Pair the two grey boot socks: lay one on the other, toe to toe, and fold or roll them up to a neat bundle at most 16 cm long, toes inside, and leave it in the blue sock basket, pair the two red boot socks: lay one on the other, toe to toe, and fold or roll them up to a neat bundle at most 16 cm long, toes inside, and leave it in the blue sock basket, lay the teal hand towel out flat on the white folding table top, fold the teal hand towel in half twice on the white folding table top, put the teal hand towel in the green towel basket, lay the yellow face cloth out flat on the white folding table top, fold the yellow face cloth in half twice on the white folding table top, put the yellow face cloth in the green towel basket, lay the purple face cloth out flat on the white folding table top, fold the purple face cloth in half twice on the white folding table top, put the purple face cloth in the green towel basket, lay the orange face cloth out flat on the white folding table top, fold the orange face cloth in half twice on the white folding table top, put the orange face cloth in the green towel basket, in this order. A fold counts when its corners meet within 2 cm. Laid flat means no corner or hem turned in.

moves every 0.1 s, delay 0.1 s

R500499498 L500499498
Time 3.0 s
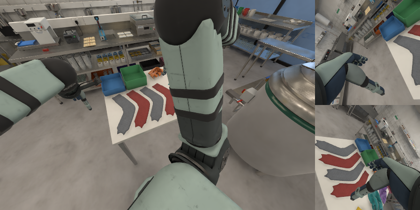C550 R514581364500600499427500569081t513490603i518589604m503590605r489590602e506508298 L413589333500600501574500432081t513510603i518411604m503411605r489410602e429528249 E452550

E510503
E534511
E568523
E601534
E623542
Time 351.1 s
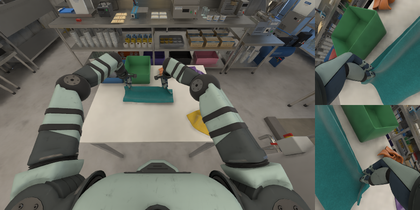C556 R509641385508595470478531593000t513530606i520541605m502542607r489538603e532568311 L445640387500596474501474404000t512470605i520460605m504459605r490462602e429566313 E500556

R499501499498498499500 L501503500
hold
Re500508499
hold
L500500497499500500500
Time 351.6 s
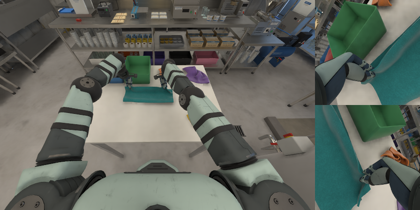C556 R508643386510594467475535590000t513530606i520541605m502542607r489538603e526578310 L445642388500596471500471404000t512470605i520460605m504459605r490462602e435569314 E500556

R501499496500499500500
hold
R502499496
hold
hold
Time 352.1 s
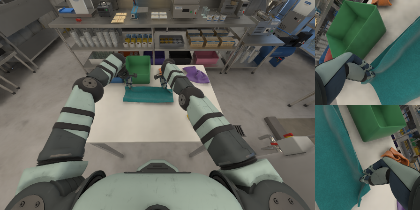C556 R508643386510594467474535590000t513530606i520541605m502542607r489538603e526578310 L445642388500595470500470405000t512470605i520460605m504459605r490462602e436570314 E500556

L500499496
L500499495
L500498495
hold
hold
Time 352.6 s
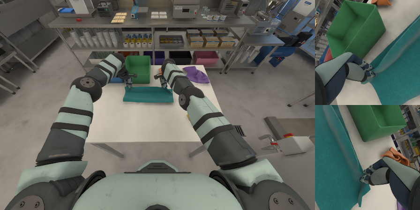C556 R508643386510594467474535590000t513530606i520541605m502542607r489538603e526578310 L445641388500595470500470405000t512470605i520460605m504459605r490462602e435569314 E500556

hold
Rt501517494i497493497m502496497r500503500 Lt502485495i498505498m499502499r499497501
R502499496501501501500t500501498i499507501m500509500r499516502e503496501 L500499496501500500500t501499498i499493501m499490500r499489502
Rt500486499i499521501m500518500r499527502e505491502 Lt501513499i499479501m499481500r498476501
R502498496502501500500t501481499i500524501m501520500r500524500 L500498496502500500500t501517500i499476501m500478500r499475501
R502499496502502501500t500480499i499522499m502514499r501513498 Lt501518500i499480499r501483499
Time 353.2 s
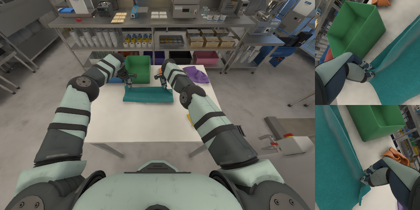C556 R508643386509594467474534590007t512529605i518547607m502549606r488552604e527576310 L445641387501596471500471404006t512471604i519454607m503451605r488451603e433568313 E500556

R502499496502502501500t500489499i499512498m501511498r501507498 L501498496502500500500t500509500m501491500r502492499
R502499496503502501500t500496500m500506499 L500498496502500501500
R502499495503502501500 L500497496502500500500
L501497496502500500500
R502499496502501501500t500501500 L501497496503500500500e494503499
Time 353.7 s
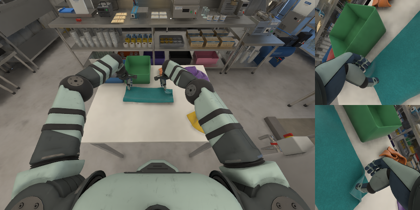C556 R509643386507595471477530593045t512510605i517568605m503567605r489567603e532569311 L445641387500597474500474403041t513487604i518434606m504434605r490434603e428567312 E500556

R501499496503502501500
R502499496503502501500 L500498497502500500500
R502499497502501501500 L501497497502500500500
R501499497502501501500 L500497497502500500500
R501499497
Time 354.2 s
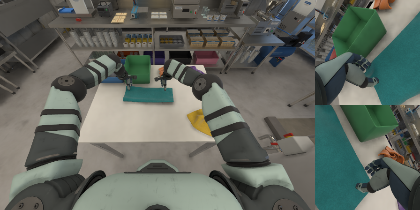C556 R509642385505597475479526594044t513511605i517568605m503567605r489568602e536565312 L445639386500598478500478402041t513487604i518434606m504434605r490434603e423566311 E500556

R501499497501501500500
hold
hold
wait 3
L501499499
R501500497
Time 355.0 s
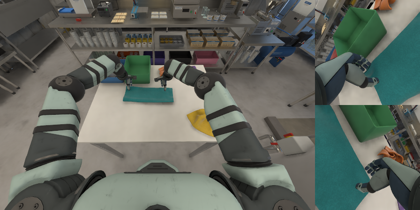C556 R509642385505597476480524595044t513511605i517568605m503567605r489568602e537564312 L445639386500598479500479402041t513487604i518434606m504434605r490434603e422566311 E500556

hold
hold
hold
R501499499501501500500 L501498498501500501500
R501498500502501501500 L501497499502500501500
R502498501503502501500 L500495499502500500500
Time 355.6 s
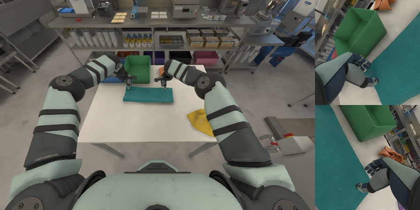C556 R509642385505597477481523595044t513511605i517568605m503567605r489568602e538564312 L445639386500598480500480402041t513487604i518434606m504434605r490434603e423566311 E500556

R502497502505504501500 L500493499503500500500
R502497502507505501500i500499500 L500490499504500500500
R502497502507506501500 L501489499504500500500
R503497503507506501500 L501488500505500500500
R502496503507506501500 L501487500506500500500
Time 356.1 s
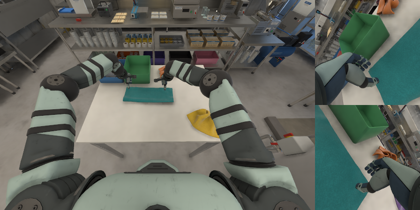C556 R509641387502599487488513598044t513511605i517567605m503567605r489568602e541561312 L445635387500599486501486401041t513487604i518434606m504434605r490434603e419564310 E500556

R502496502506505501500 L500486500506500500500
R502497501506505501500 L500485500507500500500
R503498501505505501500 L501486500507500500500
R503498500504504500500 L501488500506500500500
R502498499503503500500 L501491500
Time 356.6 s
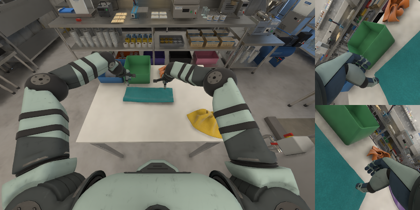C556 R510640390500600497497503600044t513511605i517567605m503567605r489568602e544560312 L445628388500600498500498400041t513487604i518434606m504434605r490434603e414560307 E500556

R501499499502502500500 L500493500502500501500
hold
hold
hold
R499497496500498500500t500497500i500503500m500503500r500503500 L498497494500501500500t500503500i500497500m500497500r500497500
R497494493500496500500 L494494489500502499500t500505500i500495500m500495500r500495500
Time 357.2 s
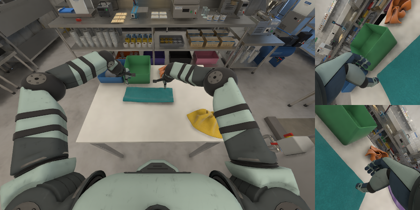C556 R510640390500600500500500600044t513511605i517567605m503567605r489568602e544560312 L445626389499600500501500400041t513487604i518434606m504434605r490434603e413559307 E500556

R493489488500491500500 L486489482500504499500
R490485483500487500500 L480485475500505500500e470497482
R487483479500484501500 L476483469500506500500t500501500
R484484478500482501500 L475484467500508500500
R483489479500481500500 L476487467500508500500
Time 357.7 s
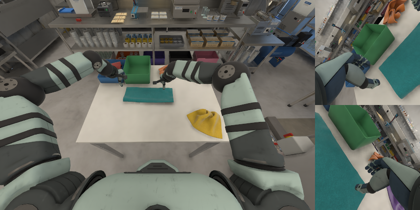C556 R505634384500600500482500598049t512508605i517570605m503570605r489570602e549553310 L437621379500600500493500400050t513492604i518429606m504429605r490429602e399557298 E500556

R483495480500481500500 L478491470499508499500
R483499481500481500500 L480494472499508500500
R483500482500481500500 L481496472499508500500
R483500482500481500500 L482496472500508500500
R482499481499481500500 L482496473500508500500
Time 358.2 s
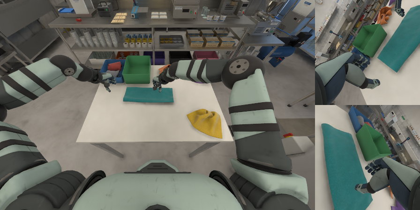C556 R496632374500600500449500586049t512508605i517570605m503570605r489570602e552548309 L425617363500600500478500402050t513492604i518429606m504429605r490429602e384557283 E500556

R482499481500481500500 L482496474500507500500
R482500482500481501500 L482496474500507500500
R482501482500481501500 L484496474499508500500
R482501483500481500500 L485496476499508500500
R481501483500481500500 L485497477500508500500
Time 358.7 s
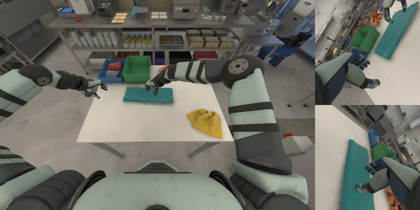C556 R485632365500600500422500563049t512508605i517570605m503570605r489570602e551548309 L416615350501600500465500406050t513492604i518429606m504429605r490429602e375561268 E500556

R481502484500481500500 L486498477500508500500
R481502484500481500500 L487498478500508500500
R482502485499481500500 L489498479500507500500
R481503485499481500500 L490498480500507500500
R481504486500481500500 L491498482500508500500
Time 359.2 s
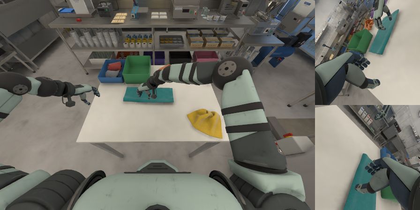C556 R475633357500600500405500532049t512508605i517570605m503570605r489570602e545550309 L408614339501600500452501412050t513492604i518429606m504429605r490429602e370566257 E500556

R482503487500483500500 L493498484500507501500
R485503489500485500500 L495498487500506500500
R490502492500489501500 L497499491499504500500
R494501496500494501500 L499499495499503500500
L501499497
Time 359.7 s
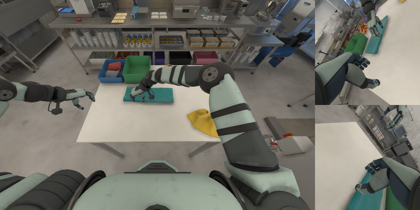C556 R466635352500600499400500504049t512508605i517570605m503570605r489570602e537554310 L404614332501600500442501418050t513492604i518429606m504429605r490429602e369570251 E500556

R500500498500499500500
hold
hold
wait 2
R502499500 L501499500
hold
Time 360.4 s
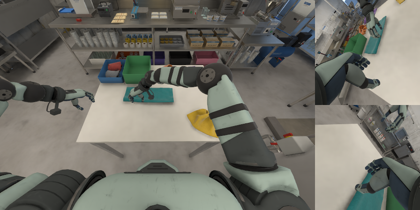C556 R465635351500600499400500501049t512508605i517570605m503570605r489570602e536554310 L404614331501600500441500419050t513492604i518429606m504429605r490429602e369570251 E500556

hold
hold
B503502500
B512508501
B525516502
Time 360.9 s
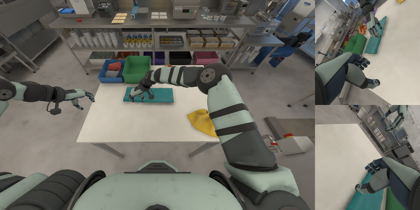C556 R465635352500600500400500501049t512508605i517570605m503570605r489570602e536554310 L404614331501600500441500419050t513492604i518429606m504429605r490429602e369570251 E500556

L499502503500500500500 B537524503
B544528504
B545529504
B540527503
B532521502
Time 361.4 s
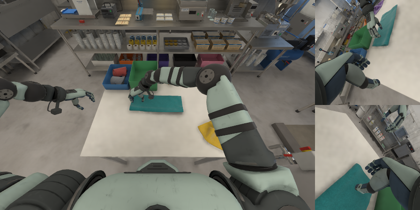C556 R465636351500600499400500501049t512508605i517570605m503570605r489570602e538555306 L404615331501600499441500419050t513492604i518429606m504429605r490429602e371570248 E500556

B521513502
hold
L503497497
hold
hold
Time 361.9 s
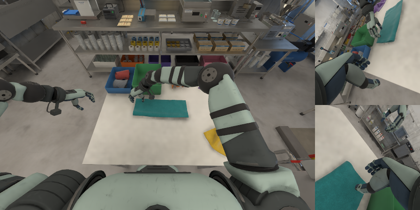C556 R465635351500600499400500501049t512508605i517570605m503570605r489570602e537554310 L404614331500600500441500419050t513492604i518429606m504429605r490429602e369570250 E500556

hold
R499502502
hold
hold
hold
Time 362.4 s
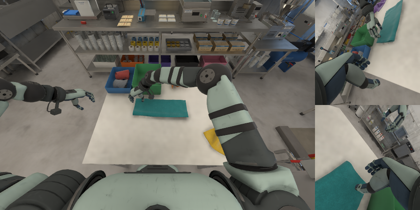C556 R465635352500600499400500501049t512508605i517570605m503570605r489570602e536555310 L404614331501600500441500419050t513492604i518429606m504429605r490429602e369570251 E500556

hold
R501502499t500501500i500499500
R501506499
R503510498
R504514498
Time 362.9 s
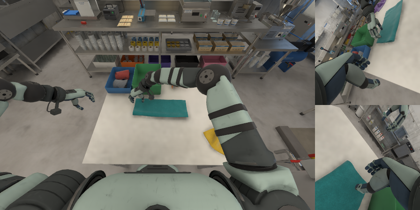C556 R465637352500600499400500501048t513509605i517569605m503570605r489570602e536555310 L404614331501600500441500419050t513492604i518429606m504429605r490429602e369570251 E500556

R504517498
R503518498
R503518498
R503517498501500500500
R503512499
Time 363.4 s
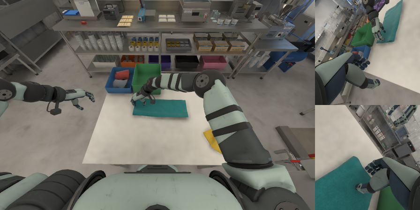C556 R467646351500600499400500501048t513509605i517569605m503570605r489570602e536561311 L404614331501600500441500419050t513492604i518429606m504429605r490429602e369570251 E500556

R502507498
hold
R501501498
R501500499
hold
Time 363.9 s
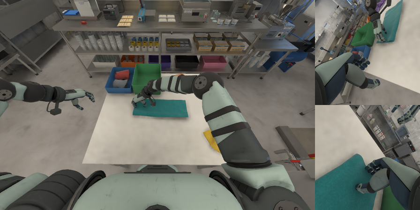C556 R467650351500600500400500501048t513509605i517569605m503570605r489570602e536563312 L404614331501600500441500419050t513492604i518429606m504429605r490429602e369570251 E500556

hold
R501500499
R501501499
R501501499
R501501499
R501501499m500499500
R501501499
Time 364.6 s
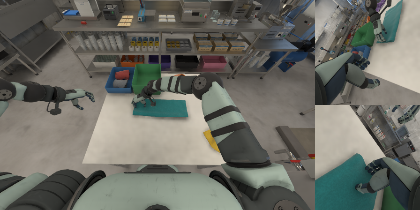C556 R467650351500600500400500501048t513509605i517569605m503570605r489570602e536563312 L404614331501600500441500419050t513492604i518429606m504429605r490429602e369570251 E500556

R501501499
R501502499i501501500m501500500
hold
Rt500500499
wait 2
Rt500502500i500498500m500498500r500498500
R502501498t500506500i500495500m500495500r500495500
R503501498
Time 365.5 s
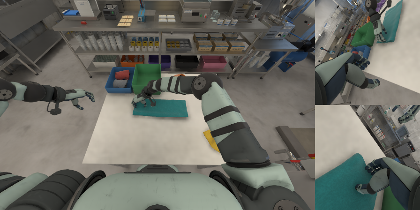C556 R467650351500600500400500501048t513509604i518569605m504570605r489570602e535564312 L404614331501600500441500419050t513492604i518429606m504429605r490429602e369570251 E500556

R504501499i500495500m500495500r500495500
R504502499t500504500i500495500m500495500r500495500
R504502499t500504500r500494500
R504502499i500495500m500496500r500494500
R505502499t500504500i500496500m500496500r500494500
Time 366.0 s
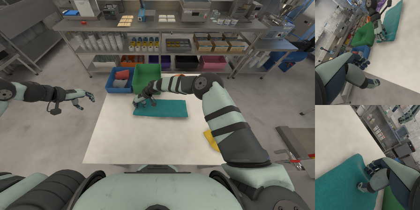C556 R468650351500600500400500501036t513514604i518563605m504563605r490563603e536564312 L404614331501600500441500419050t513492604i518429606m504429605r490429602e369570251 E500556

R505502499i500496500m500496500r500494500
R505502499t500504500i500496500m500496500r500494500
Ri500496500m500496500r500494499
R505502499t500503501i500496500m500496501r500494499
R505502498t500503501i500495500m500497501r500494500
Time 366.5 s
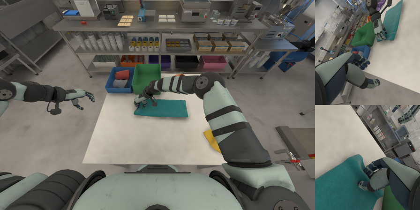C556 R469651351500600500400500501026t513519604i518558605m504556604r490554603e537563312 L404614331501600500441500419050t513492604i518429606m504429605r490429602e369570251 E500556

R505502499t500504500i500495500m500496500r500495500
R505502499t500505500i500495500m500495500r500495500
Rt500505500i500495500r500494500
R504502498t500505500i500495500m500496500r500495500
R505502498t500506500i500494500m500495500r500494500
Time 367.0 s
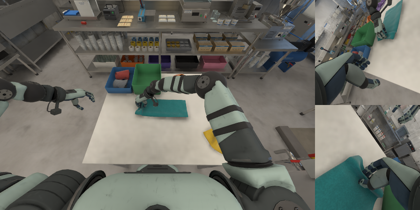C556 R470650351500600500400500501015t513524605i518552606m504551605r489547603e538563312 L404614331501600500441500419050t513492604i518429606m504429605r490429602e369570251 E500556

R505502499t500507500i500493500m500495500r500493499
R505502499t500507500i500493500m500495500
R505503499t500503499i500491498m500494499
Ri500496498m500494499
R504503499m500493499
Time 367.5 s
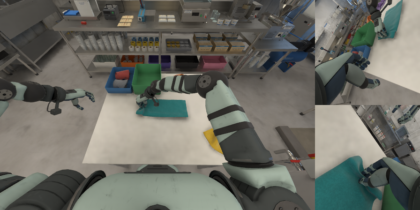C556 R471650351500600500400500501010t513525606i518548607m504546606r489541603e539562312 L404614331501600500441500419050t513492604i518429606m504429605r490429602e369570251 E500556

hold
Rt500511497i499494498m500498498
Rt502521493i499488496m500496496
Rt503531488i498483493m500493495
R502502499t503532486i498482492m500491495
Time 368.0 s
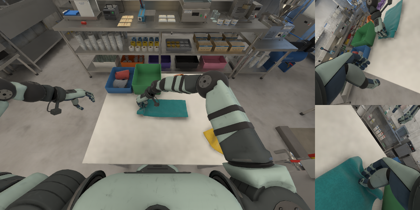C556 R472650351500600500400500501008t513525605i518545606m504544605r489540603e539562312 L404614331501600500441500419050t513492604i518429606m504429605r490429602e369570251 E500556

hold
hold
Rt503530486
Ri498482492
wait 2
Rm503491496
R502500499t503531486
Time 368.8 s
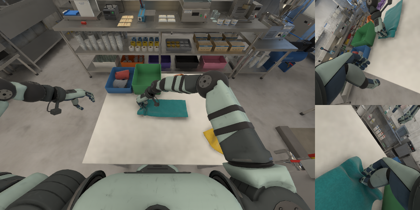C556 R472650351500600500400500501003t513527605i519544606m501543605r489540603e539562312 L404614331501600500441500419050t513492604i518429606m504429605r490429602e369570251 E500556

R502497499i497482492
R503492499
R505484499
R508478498i497481491m500490495
R510474498500500501500t503531486
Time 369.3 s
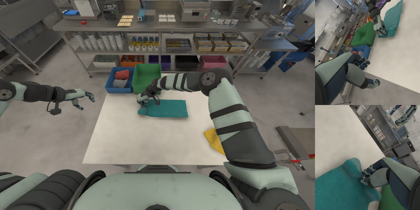C556 R473646351500600500400500501003t514528605i519544606m504543606r489539602e540559312 L404614331501600500441500419050t513492604i518429606m504429605r490429602e369570251 E500556

R513474498499500503500
R517475498499500506500
R521477498500500508500t503532485m502490495
R524478498500500509500
R525482497500500509500i497480491
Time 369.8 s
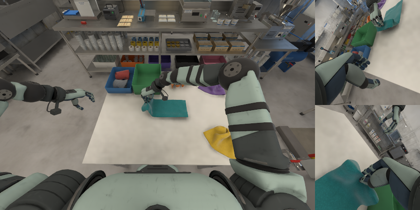C556 R481633350491600500400491501003t513528605i518544606m501543606r489539602e551550310 L404614331501600500441500419050t513492604i518429606m504429605r490429602e369570251 E500556

R526486497500500510500
R528489497500500510500
R529490498500500511500m503490495
R528492498500500511500
R527495497499500510500t503532485
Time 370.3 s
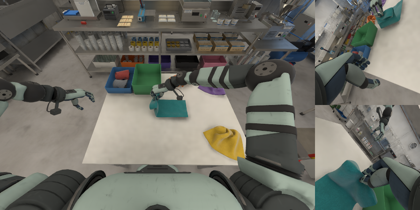C556 R494626349472596501404472502003t513528605i519544606m501543606r489539602e569549306 L404614331501600500441500419050t513492604i518429606m504429605r490429602e369570251 E500556

R522497497499499507500m503489494
R515499498500499505500
R508500499500500503500
hold
R501499499
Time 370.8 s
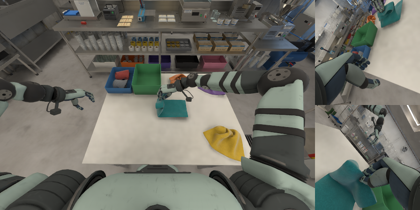C556 R502625349463593500407463501003t514529605i519544606m506544607r489539602e579553304 L404614331501600500441500419050t513492604i518429606m504429605r490429602e368570251 E500556

hold
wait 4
R504499499500500501500
R507500498500500503500
R513501498500500505500e514513497
R518503498501500507500
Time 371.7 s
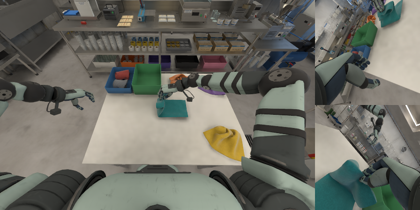C556 R503625349461592500408461502003t514529605i519544606m506544607r489539602e581554303 L404614331501600500441500419050t513492604i518429606m504429605r490429602e369570251 E500556

R522505498501500508500
R523506497500499509500
R522507498500499510500
R521509498500500511500
R520510498500500510500
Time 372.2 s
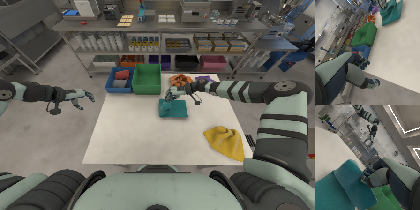C556 R513628348448585500415448501003t514529605i519545606m506544607r489539602e590563300 L404614331501600500441500419050t513492604i518429606m504429605r490429602e368570251 E500556

R520512497500500510500
R518513497500500510500
R517516497500500509500
R514515498500500508500
R511515498500500507500
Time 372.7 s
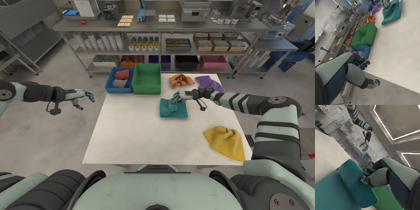C556 R522634347434575501425434501003t514530605i519545606m506545608r489539602e595577297 L404614331501600500441500419050t513492604i518429606m504429605r490429602e368570251 E500556

R508511498500500506500
R505507498
R503503499500500502500
hold
R500499499
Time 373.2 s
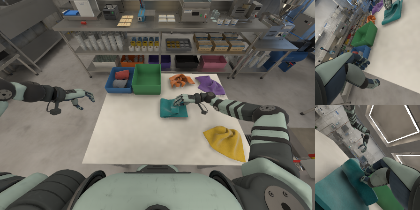C556 R525640347428569501431428501002t514530605i519545606m506545608r489539602e596587295 L404614331500600500441500419050t513492604i518429606m504429605r490429602e368570251 E500556

hold
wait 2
R500499499
R499499499
hold
hold
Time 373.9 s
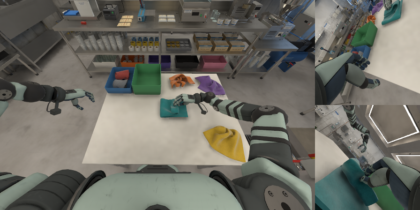C556 R525639347428569501431428501002t514530605i519545606m506545608r489539602e595587295 L404614331500600500441500419050t513492604i518429606m504429605r490429602e368570251 E500556

hold
R502499498
R503500498501500500500
R505500498
R507500498
R508501498
R507501498
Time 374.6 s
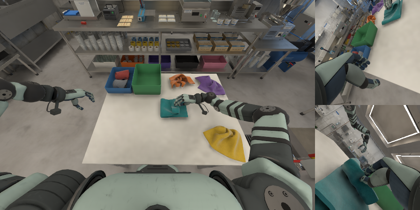C556 R527640347428569501431428500002t514530605i519545606m506545608r489539602e596587295 L404614331501600500441500419050t513492604i518429606m504429605r490429602e368570251 E500556

R505501498
R504500498500500500500
hold
hold
hold
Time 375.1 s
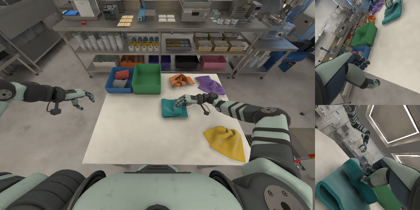C556 R529640346428570501430428501002t514530605i519545606m506545608r489539602e597587294 L404614331500600500441500419050t513492604i518429606m504429605r490429602e368570251 E500556

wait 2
Rt502526488i497482492m498489493r500502501
Rt500509496i499498498m497502497r499511502
Rt499488500i499515500m498515499r499526502
Rt499481500i499519499m499518498r500525499
Rt499478500i498519498m499516498
Rt499486500i499512498m499512499r501509498
Rt499495500i500505499m500506500
